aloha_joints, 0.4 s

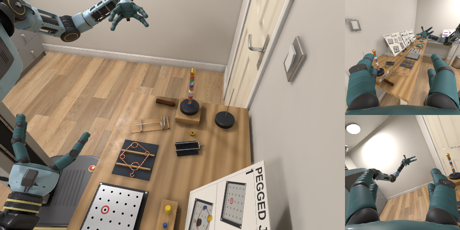R joints -10 50 17 110 -28 76 -139, 389 -232 309, 11 97 21, 88 1 -47, 112, tips 19 -66 131, 19 66 131, -19 66 131, -19 -66 131. L joints 18 45 15 88 -54 92 -154, 477 306 302, 24 -97 -7, -97 -24 0, 112, tips 19 66 131, 19 -66 131, -19 -66 131, -19 66 131. Torso joints 705. Base. Camera 656 -513 699, -1 65 -76, 100 1 1
[0.315, 0.783, 0.265, 1.531, -0.946, 1.605, -2.683, 1.00, 0.019, 0.066, 0.131, 0.019, -0.066, 0.131, -0.019, -0.066, 0.131, -0.019, 0.066, 0.131, -0.183, 0.866, 0.297, 1.925, -0.487, 1.327, -2.421, 1.00, 0.019, -0.066, 0.131, 0.019, 0.066, 0.131, -0.019, 0.066, 0.131, -0.019, -0.066, 0.131, 0.705, 0.000, 0.000, 0.000]

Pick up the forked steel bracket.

[0.327, 0.781, 0.252, 1.527, -0.953, 1.600, -2.682, 1.00, 0.019, 0.066, 0.131, 0.019, -0.066, 0.131, -0.019, -0.066, 0.131, -0.019, 0.066, 0.131, -0.171, 0.868, 0.286, 1.906, -0.485, 1.334, -2.423, 1.00, 0.019, -0.066, 0.131, 0.019, 0.066, 0.131, -0.019, 0.066, 0.131, -0.019, -0.066, 0.131, 0.705, 0.026, -0.017, 0.003]
